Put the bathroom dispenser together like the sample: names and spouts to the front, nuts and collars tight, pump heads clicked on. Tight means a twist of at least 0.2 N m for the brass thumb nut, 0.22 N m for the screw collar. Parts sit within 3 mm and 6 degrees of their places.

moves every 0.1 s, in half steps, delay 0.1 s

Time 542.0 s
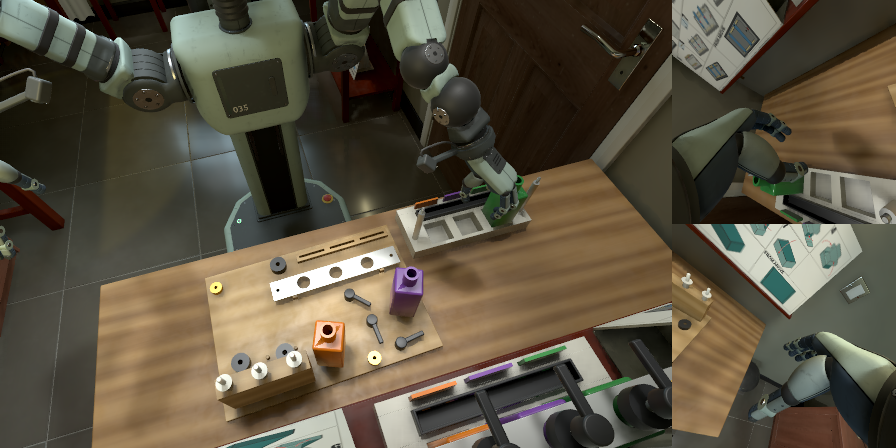C558 R397595316500600500498500400081t513490603i518589604m503590605r489590602e365562395 L561634343502600500424501565042t512488604i520434605m505434605r491466555e521557421

L465498471499568502500
L465500471501568503500
L465498471499566502500
L463500472500566500500
L464498470500568500500
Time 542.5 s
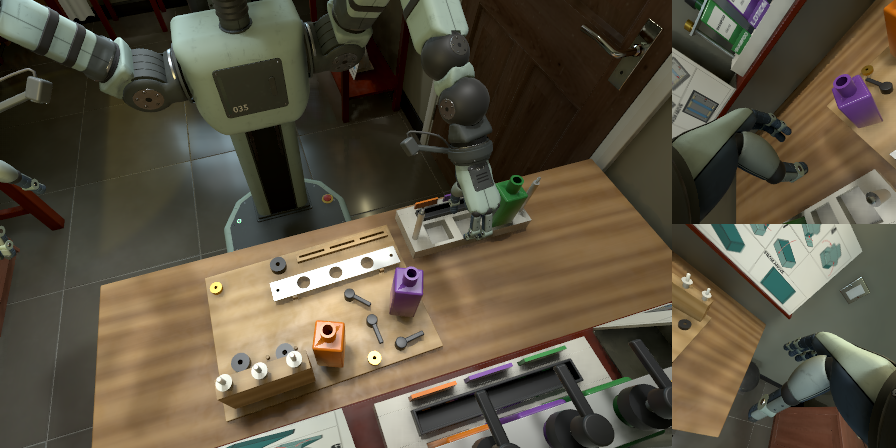C558 R397595316500600500498500400081t513490603i518589604m503590605r489590602e365562395 L551634335501600500474501597042t512488604i520434605m505434605r491466555e530559424

L464498470500568500500
L464500470499568502500
L463500472499566502500
L463498472502566501500
L463498472500568500500
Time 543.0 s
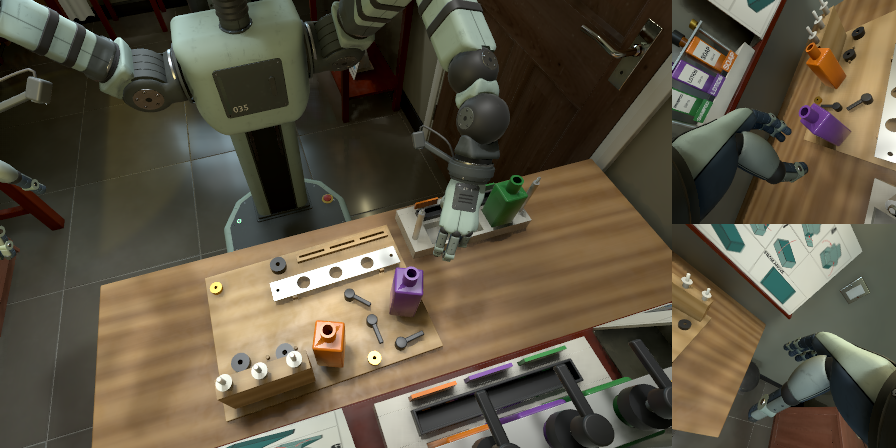C558 R397595316500600500498500400081t513490603i518589604m503590605r489590602e365562395 L542634327501600500535500594042t512488604i520434605m505434605r491466555e536566417

L464498470500568500500
L464500470499566502500
L464500470501566503500
L468506475502558501500
L473512482500550500500
